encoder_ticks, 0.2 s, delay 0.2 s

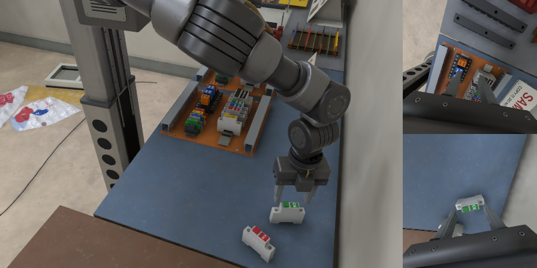R joints 86 32 -126 72 -53 8 27, 579 -355 95, 0 0 -100, 96 29 0, 61. L joints 92 80 -118 130 -69 -15 -126, 301 461 172, 0 -1 -100, 99 13 0, 39. Torso joints 918. Base. Camera 504 -872 712, -21 72 -66, 96 29 1
3030,2409,616,2862,1446,2142,2353,61,3097,2961,706,3522,1261,1873,611,39,918,0,0,2048

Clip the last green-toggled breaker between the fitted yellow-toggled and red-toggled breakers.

2981,2389,615,2807,1475,2142,2335,32,3097,2962,706,3522,1261,1872,610,39,918,0,0,2048
